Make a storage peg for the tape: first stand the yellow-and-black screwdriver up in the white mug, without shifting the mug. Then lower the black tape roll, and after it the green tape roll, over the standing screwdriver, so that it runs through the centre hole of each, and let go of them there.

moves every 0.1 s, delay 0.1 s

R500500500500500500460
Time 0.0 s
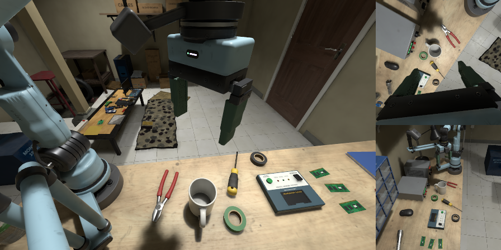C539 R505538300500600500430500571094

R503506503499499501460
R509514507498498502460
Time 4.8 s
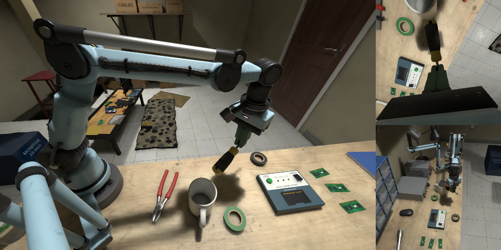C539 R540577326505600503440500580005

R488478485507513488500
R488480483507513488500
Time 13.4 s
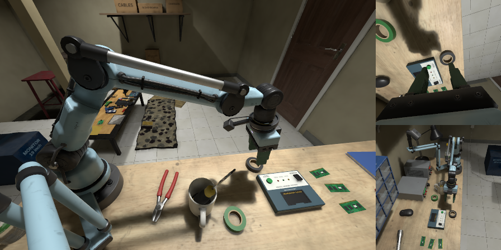C539 R555588323521598501497500600043

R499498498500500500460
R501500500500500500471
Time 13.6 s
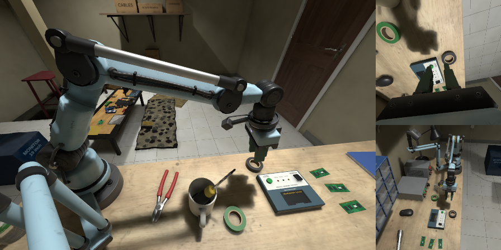C539 R555588322521598501497500600015

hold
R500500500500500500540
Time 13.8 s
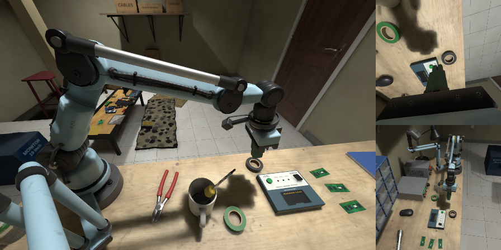C539 R555588322521598501497500600000

R501502501500504500540
R503505503500508500540
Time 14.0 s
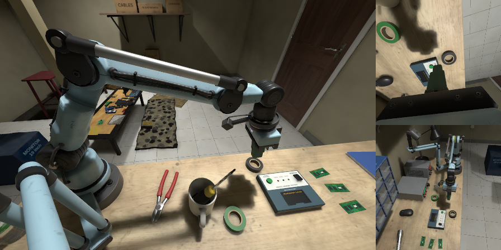C539 R555588322521598500499500600002

R506509506500513500540
R507511507500516500540
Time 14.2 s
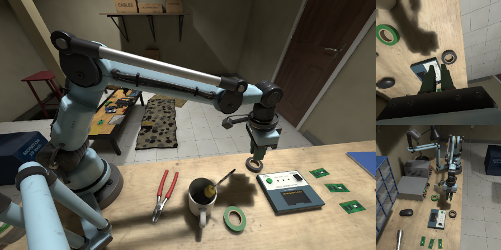C539 R556590323521598499508500600030

R508512507500518500540
R508512507500518500540
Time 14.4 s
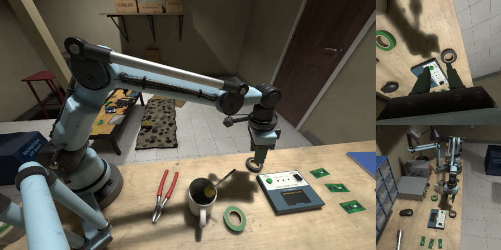C539 R558592325521598496520500598040

R508513508500519500540
R508513508500519500529
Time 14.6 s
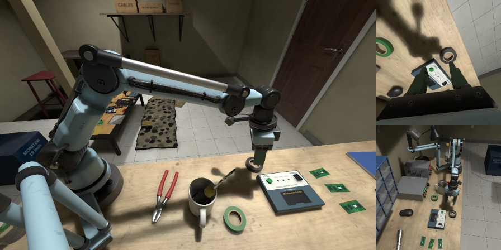C539 R559595326520598493534500594067

R508512508500519500500
R508511507500519500500
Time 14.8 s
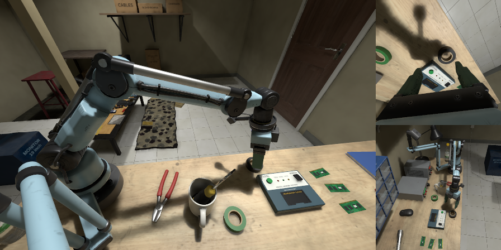C539 R561597328519598490546500589082

R508511508500519500500
R508510508500519500500
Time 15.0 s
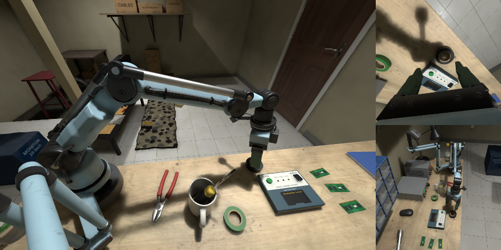C539 R563600330517598488558500582082

R508509508500519500500
R506508507500517500500
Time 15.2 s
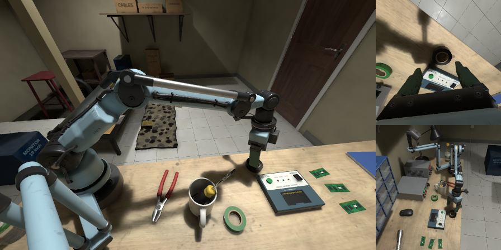C539 R564602331515598486568500573082

R505510505500513500500
R503513503500508500500
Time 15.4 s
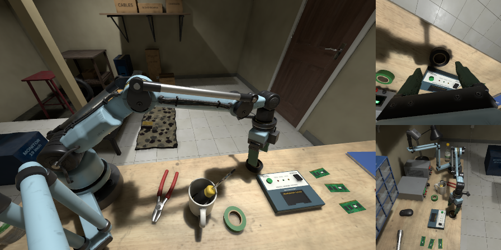C539 R565603332513598484576500565082

R502510502500504500500
hold
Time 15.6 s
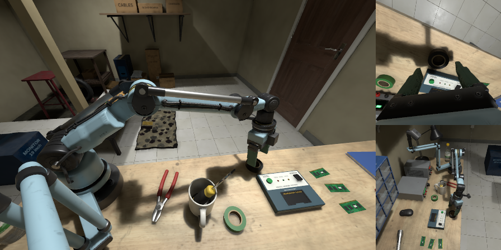C539 R566606333513598483578500563082

R500501500
hold
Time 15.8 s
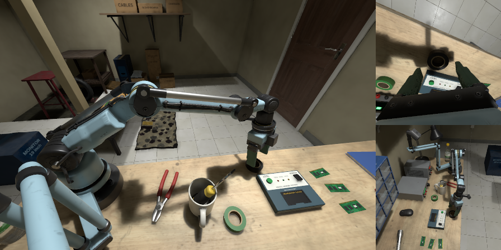C539 R566606333513598483578500563082

hold
R500508500
R500517500
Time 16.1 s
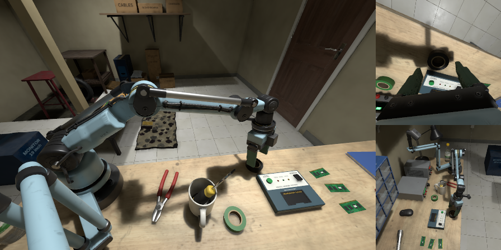C539 R566606333513598483578500563082

R500522500
R500521500500500500460
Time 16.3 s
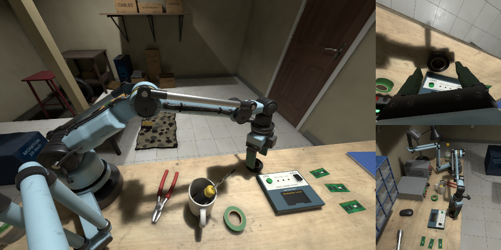C539 R566611333513598483578500563082

R500517500500500500460
R500513500500500500460
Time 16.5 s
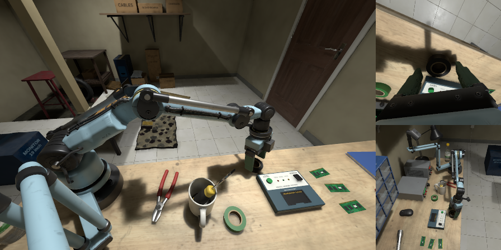C539 R566615333513598483578500563082

R500507500500500500460
R500502500500500500460
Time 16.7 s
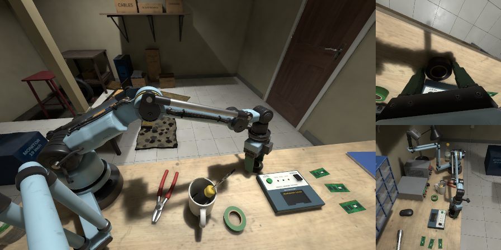C539 R566617333513598483578500563059

R500501500500500500490
R500501500500500500490
R500501500500500500490
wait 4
R498490500500499500500
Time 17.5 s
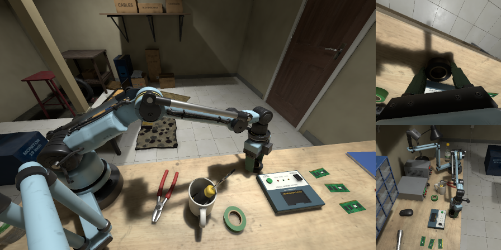C539 R566617333513598483578500563059

R494477499500497500500
R487464495501492500500
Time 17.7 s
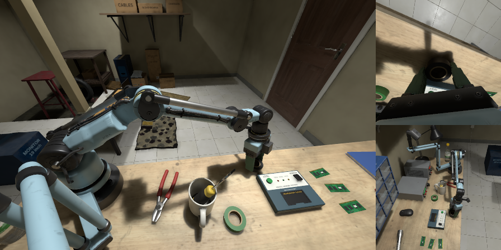C539 R565614333513598484577500564059

R480456491501488500500
R475454486500486501500
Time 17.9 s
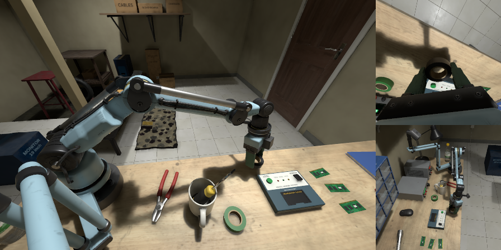C539 R561604331515598486571499570059

R473454482500485501500
R473456478500485500500
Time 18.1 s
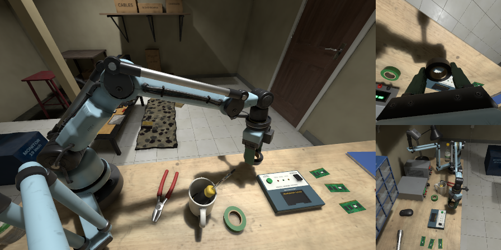C539 R557597329516598487565500576059

R475457475500485500500
R476457472499485500500
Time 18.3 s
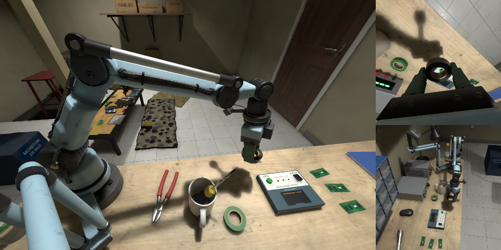C539 R550585323517598489554499584059

R476458471499486500500
R476460470500486500500
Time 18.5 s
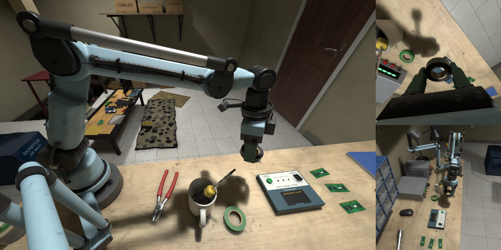C539 R545577317519598491545500589059

R475463469500486500500
R474472468500486500500
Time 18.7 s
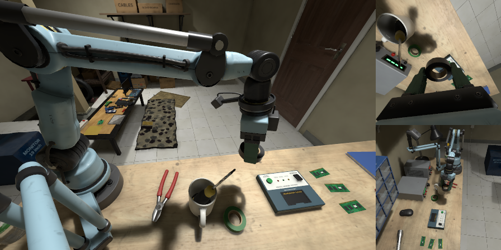C539 R540569310520598493536499593059

R473482468499487500500
R478495475499490500500
